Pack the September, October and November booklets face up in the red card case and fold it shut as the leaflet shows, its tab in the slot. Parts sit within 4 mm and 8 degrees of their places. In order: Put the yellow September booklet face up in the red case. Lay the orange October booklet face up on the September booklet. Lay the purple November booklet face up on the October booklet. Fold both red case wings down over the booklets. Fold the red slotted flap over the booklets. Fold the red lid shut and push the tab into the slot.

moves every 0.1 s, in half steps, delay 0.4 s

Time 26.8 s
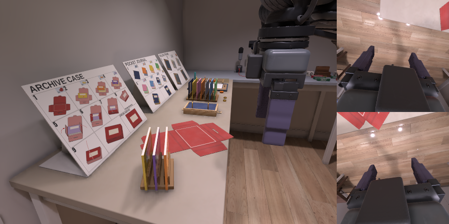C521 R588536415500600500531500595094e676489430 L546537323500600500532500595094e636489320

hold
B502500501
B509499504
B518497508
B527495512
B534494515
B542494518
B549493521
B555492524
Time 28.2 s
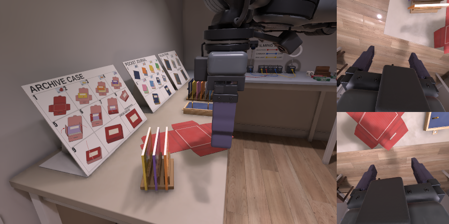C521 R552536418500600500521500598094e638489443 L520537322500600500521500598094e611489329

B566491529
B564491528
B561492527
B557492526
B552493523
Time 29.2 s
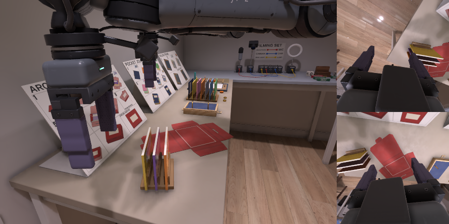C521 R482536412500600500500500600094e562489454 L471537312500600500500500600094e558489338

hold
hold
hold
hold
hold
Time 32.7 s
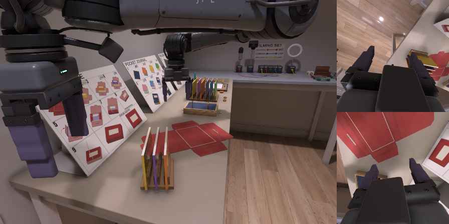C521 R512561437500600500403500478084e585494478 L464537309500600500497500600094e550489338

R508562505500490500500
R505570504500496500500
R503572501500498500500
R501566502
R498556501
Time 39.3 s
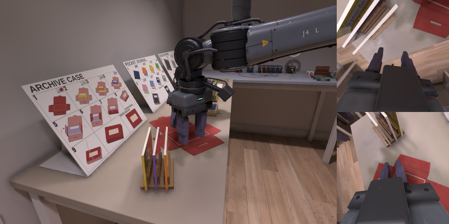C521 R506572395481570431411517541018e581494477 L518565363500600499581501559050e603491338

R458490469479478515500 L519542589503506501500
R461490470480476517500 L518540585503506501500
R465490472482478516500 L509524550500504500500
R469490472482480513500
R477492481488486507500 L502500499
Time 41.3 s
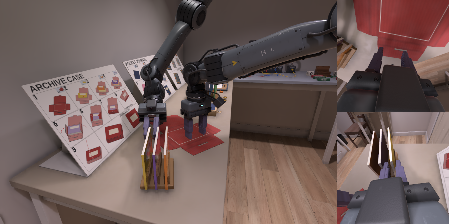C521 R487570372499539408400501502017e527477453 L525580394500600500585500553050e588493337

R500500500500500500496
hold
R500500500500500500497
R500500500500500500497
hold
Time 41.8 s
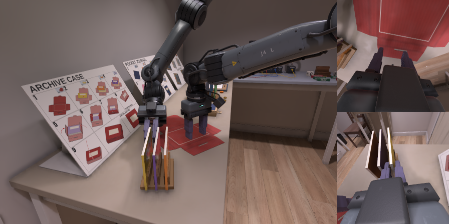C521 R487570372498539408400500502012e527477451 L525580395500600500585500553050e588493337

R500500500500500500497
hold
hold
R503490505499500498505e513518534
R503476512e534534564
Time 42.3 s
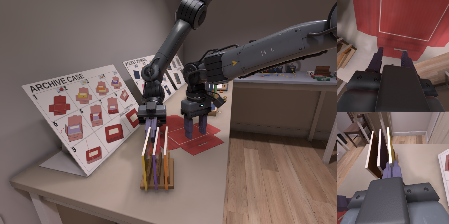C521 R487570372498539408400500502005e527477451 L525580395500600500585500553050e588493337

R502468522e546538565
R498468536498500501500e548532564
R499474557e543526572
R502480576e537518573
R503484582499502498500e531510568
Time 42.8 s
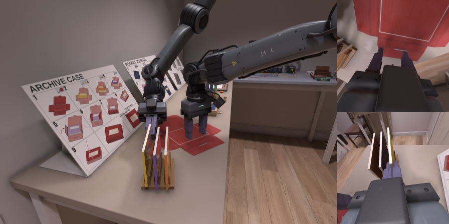C521 R488565375499539408400501502005e533483462 L525580395500600500585500553050e588493337

R504488577499504494500
R505492574497508490500
R505494567496512486500
R508494556496514481500
R506492545495518477500
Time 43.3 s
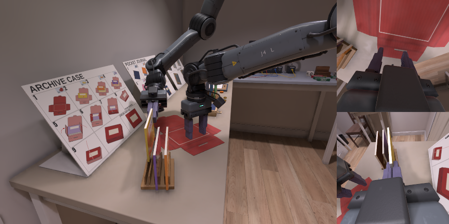C521 R488561396497539408400503505005e543488481 L525580395500600500585500553050e588493337

R508492540496520474500
R510492536495520473500
R510492532494522471500
R508492533494522471500
R509492534495522473500
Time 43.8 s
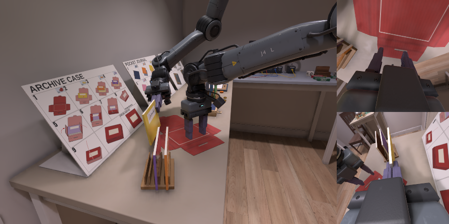C521 R490559409491538408404521518005e554489490 L525580394500600500585500553050e588493337

R508492533495522473500
R508492533494522471500
R508492533494522471500
R511492533494522471500
R511494531496522470500
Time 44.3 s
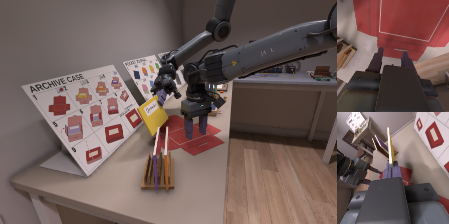C521 R493557419481538409422550537005e566491494 L525580395500600500585500553050e588493337

R514496527497522472500
R516498523495522473500
R522502517494524471500
R524504509495524473500
R528506504495522473500
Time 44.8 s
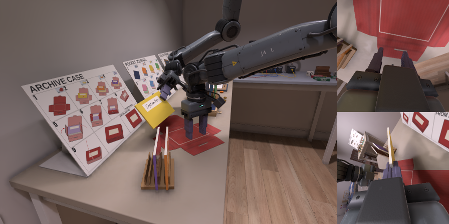C521 R495555427473540413445569548005e578491495 L525580395500600500585500553050e588493337

R531508500495522473500
R533510497495522473500
R535512493494522471500e546498468
R535512493494522471500
R535512495495522473500
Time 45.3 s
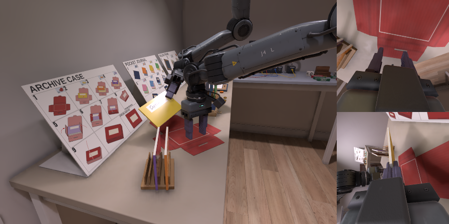C521 R504557430466546418481582554005e591490492 L525580395500600500585500553050e588493337

R535512495495522473500
R535512495494522471500
R536510494494522471500
R536510494497522472500 L482500497
R535512495497522472500 L451500492
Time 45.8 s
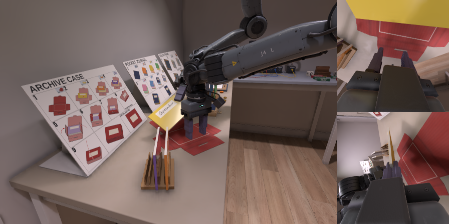C521 R513560428462552424517585550005e603488483 L525580395500600500585500553050e588493337

R534512494495522473500 L426500489
R535510495495522473500 L419502486
R528508497497516479500 L427504488
R512504497497508490500 L435506497
L450510509
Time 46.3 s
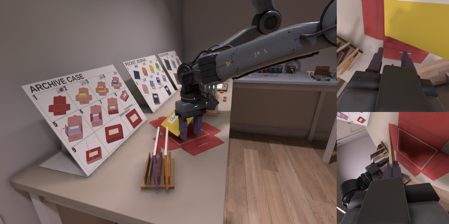C521 R523563427462560430549578539005e614485476 L513580393500600500585500553050e583494341

L468518521
R502498499500498500500 L481524530
L486526534
R498500501 L487524536
L486524534
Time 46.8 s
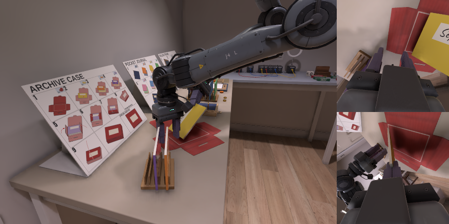C521 R526564426462561431557574535005e616484473 L500583394500600500585500553050e570494348

L489518528
L496508512
L501502502
hold
hold
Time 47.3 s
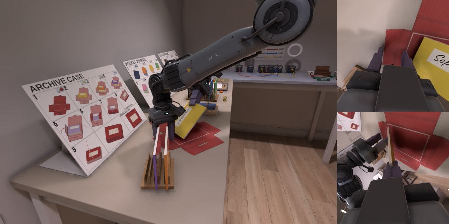C521 R526564427463562431557574535005e616484473 L496589403500600500585500553050e561492356

L500500500
R499500498
R491510494
R482520490
R482516490
R489510493500500500529
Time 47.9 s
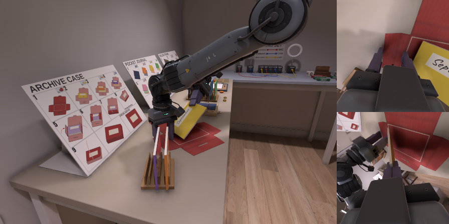C521 R526565426463562431557574535005e616484473 L496590403500600500585500553050e561492356

hold
hold
hold
hold
hold
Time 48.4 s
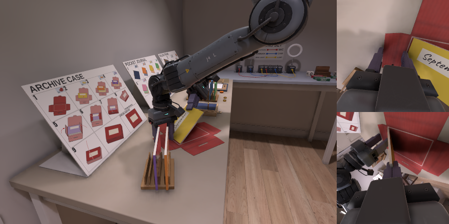C521 R523568424463561431557574535006e612486472 L496590403500600500585500553050e561492356

R500504500502500499500
R508522505506500494500
R516542511507500489500
R519552512508500486500
R518550510507500489500
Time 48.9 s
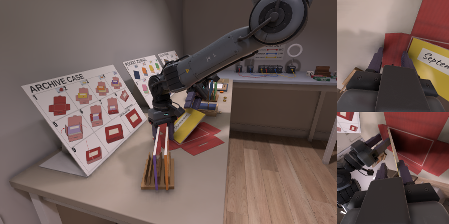C521 R523568424463562431557574536034e612486472 L496590403500600500585500553050e561492356

R517544509505500492500
R516536511503500493500
R517524513
R517514513
R515502510
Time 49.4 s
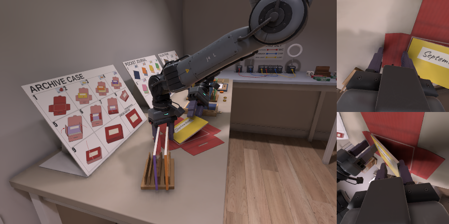C521 R528582427470570435564565540034e609487473 L496590403500600500585500553050e561492356

R511494507
R507494503
hold
hold
R503480498501496506500 L508484474
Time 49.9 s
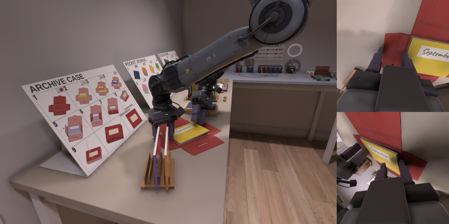C521 R532583430471570435565564540034e610487475 L496590403500600500585500553050e561492356

R504462495501490513500 L519470451
R500468484502484520500 L535472449
R487482478503480524497 L542476465
R481486476502478527500 L553482480
R483486475502478527500 L565490489
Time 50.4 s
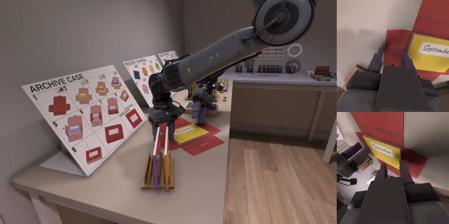C521 R532578429469569434558568544034e613485475 L499585396500600500585500553050e566493351

R482488474502480527500 L572494496
R481490472502478527496 L572494499
R481490472502478527500 L572492499
R480490475500478528496 L572492499
R481490472501478529500 L572494499
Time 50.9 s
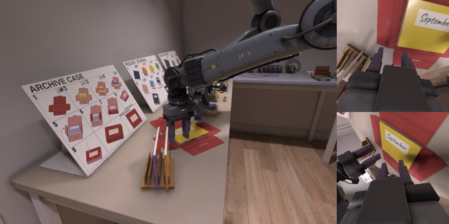C521 R527575422466562429529578555027e611486478 L516582392500600500585500553050e581494341

R481490472503478528496 L566496497
R481492472502478527500 L541496499
R479490473502478527500
R479490473502478527500
R481492472502478527500
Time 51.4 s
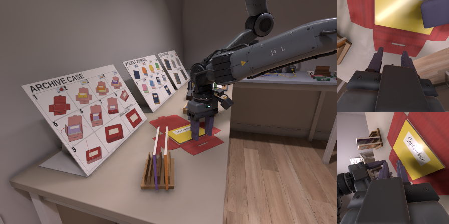C521 R523572415466555424498581559019e604489480 L534580392500600500585500553050e593492332

R483492473503478528500
R483492473503478528500
R483494473502478527500
R481494472502476527500
R481494472502476527500
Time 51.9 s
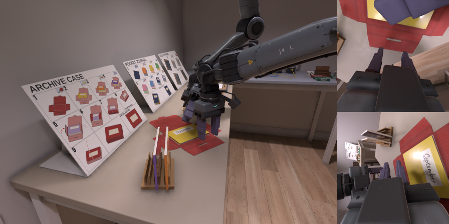C521 R517570406470548417461573556019e595491482 L535579392500600500585500553050e593492331

R482496474502478527500
R483496473502478527500
R483496473503478528500
R482496474503478528500
R483498473502478527500
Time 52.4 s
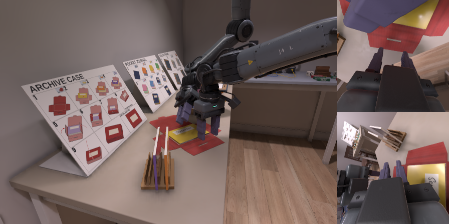C521 R512568399476543413435560547019e583493483 L535579392500600500585500553050e593492331

R483496473502478527500
R483496473502478527500
R483498473502478527500
R482498474502478527500
R482498474503478528500
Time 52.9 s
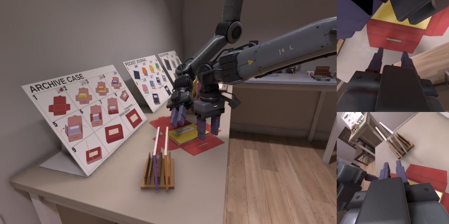C521 R507567391485539409411535530019e570494482 L535580392500600500585500553050e593492331

R482498474503478528500
R483498473502478527500
R485498474503478524500
R491498485502486515500
hold
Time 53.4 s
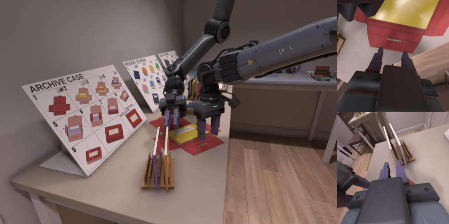C521 R503567384493539408401512512019e556492479 L535580392500600500585500553050e593492331

hold
hold
R498504485
R500512472
R500512465
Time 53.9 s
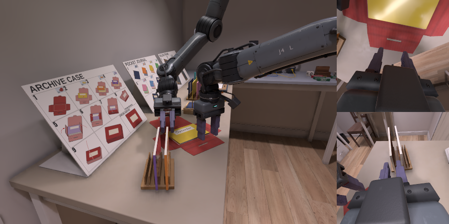C521 R501567381498539408400500502019e549490476 L535580392500600500585500553050e593492331

R500514469500500500496
R499512475
R499506482500502500496
R499504491
R502502499500500500496
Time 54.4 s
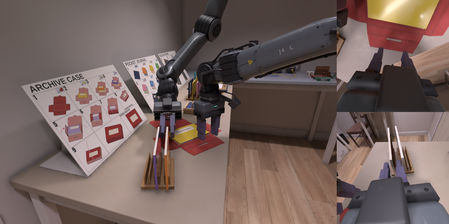C521 R501570373499539408400500502019e545489469 L535580392500600500585500553050e593492331

R500500500
R500500500500500500497
hold
R500500500500500500497
hold
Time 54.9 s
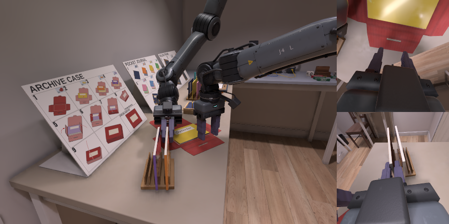C521 R501570372498539408400500502011e544489466 L535579392500600500585500553050e593492331

hold
R500478512
R499456529
R503460555500500500505
R502474569e535506558
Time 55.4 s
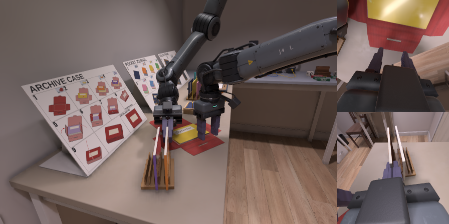C521 R501570372498539408400500502005e544489466 L535580392500600500585500553050e593492331

R504484580499502498500e531502556
R506488583498502497500
R513492583498506492500
R518496576497510488500
R523500570497512483500
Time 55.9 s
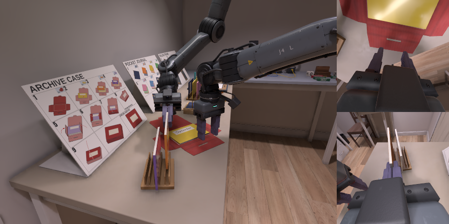C521 R501562387498540408400501503005e555491482 L535579392500600500585500553050e593492331

R527500563495516480500
R531498556494520475500
R536500548495520473500
R536500548495522473500
R536500548494522471500
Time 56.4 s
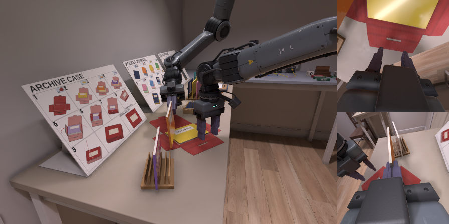C521 R506561408493538408402514513005e566490496 L535579392500600500585500553050e593492331

R536500548494522471500
R535498547495522473500
R538500547495522473500
R537502550494522471500
R536502548494522471500
